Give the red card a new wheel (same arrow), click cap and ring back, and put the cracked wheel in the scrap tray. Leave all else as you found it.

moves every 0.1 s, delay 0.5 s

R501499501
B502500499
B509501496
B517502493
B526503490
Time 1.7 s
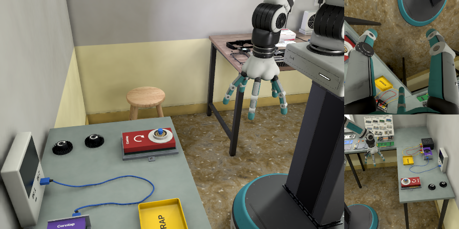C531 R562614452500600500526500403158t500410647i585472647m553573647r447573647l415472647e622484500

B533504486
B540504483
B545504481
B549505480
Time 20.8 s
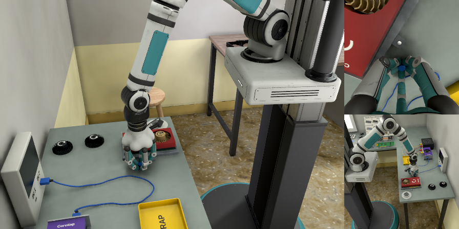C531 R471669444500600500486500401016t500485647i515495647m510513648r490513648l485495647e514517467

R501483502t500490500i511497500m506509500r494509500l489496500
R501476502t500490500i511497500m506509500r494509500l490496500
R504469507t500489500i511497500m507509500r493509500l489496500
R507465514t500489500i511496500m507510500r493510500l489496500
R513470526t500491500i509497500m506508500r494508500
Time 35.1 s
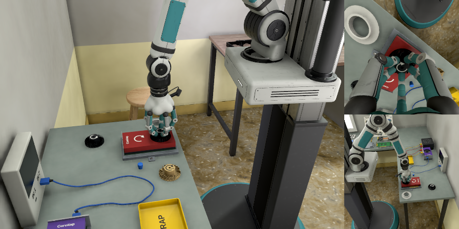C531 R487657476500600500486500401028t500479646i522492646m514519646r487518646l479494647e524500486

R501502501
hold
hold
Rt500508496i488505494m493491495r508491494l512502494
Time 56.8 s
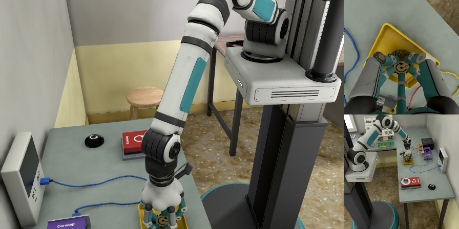C531 R491666382500600500486500401030t500477646i523493646m514518646r486519646l477493646e531527438

R501483501t500488501i512496500m508511501r492511500l489496500
R501476502t500488500i511496500m508511501r493510500l489496500
R501465502t500493501l492497501
R503458504t500496500
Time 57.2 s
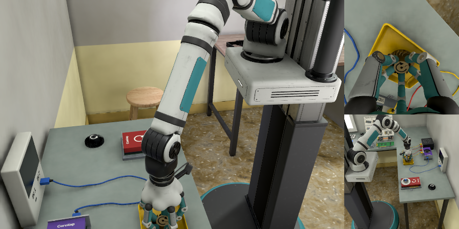C531 R491666382500600500486500401033t500475645i524492646m514519645r485519646l476492646e531527438

R510458512
R516463519
R515474518
R510486513
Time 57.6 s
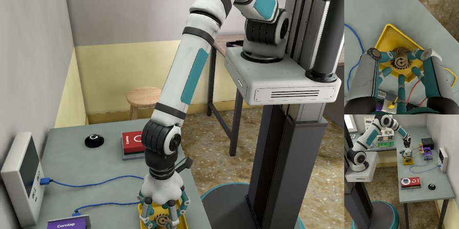C531 R491659382500600500486500401057t500463646i535489646m521529646r478529646l466489646e533522440

R505494507
hold
R501499501
hold
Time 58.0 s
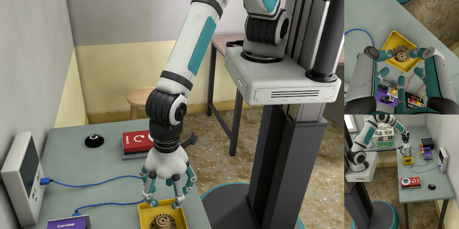C531 R496641388500600499486499401065t500459646i539487646m524533646r476532646l461487647e540507449

hold
hold
hold
hold
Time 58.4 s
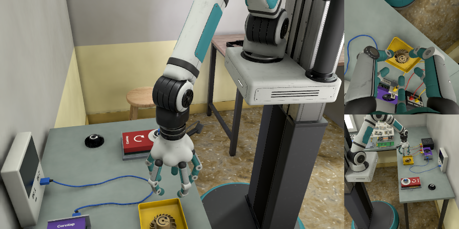C531 R497639390500600500486500401065t500459646i539487646m524533646r476532646l461487647e541506450

hold
hold
hold
hold
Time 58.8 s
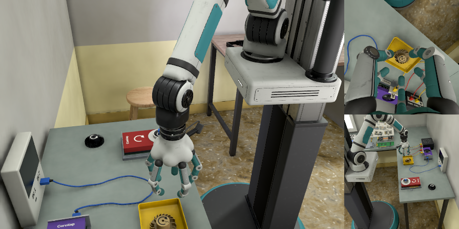C531 R497639390500600500486500401065t500459646i539487646m524533646r476532646l461487647e541506450

hold
hold
hold
hold
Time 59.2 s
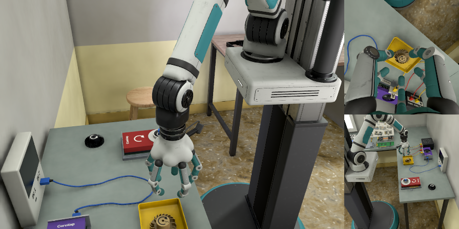C531 R497639390500600500486500401065t500459646i539487646m524533646r476532646l461487647e541506450

done
